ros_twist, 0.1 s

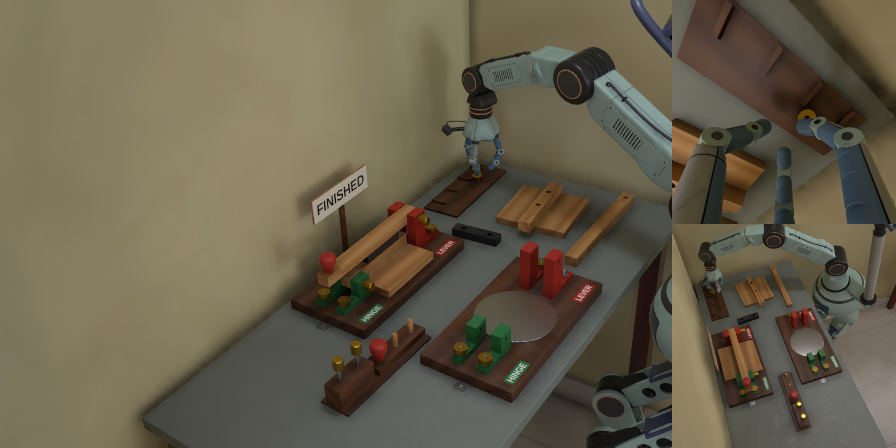R 513 -353 70, 0 1 -100, -13 -99 -1, 34, tips 0 -25 146, 22 12 147, -22 13 147. Base. Camera 65 1613 1150, 35 -78 -52, -93 -36 -9

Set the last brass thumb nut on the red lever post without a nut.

twist: {linear: {x: 0.041, y: -0.068, z: -0.051}, angular: {x: 0.00, y: 0.00, z: 0.00}}
gripper: {position: 0.034}
thumb: {thumb_x: 0.000, thumb_y: 0.000, thumb_z: 0.000}
index: {index_x: 0.000, index_y: 0.000, index_z: 0.000}
middle: {middle_x: 0.000, middle_y: 0.000, middle_z: 0.000}
cmd_vel: {linear: {x: 0.000, y: 0.000}, angular: {z: 0.00}}
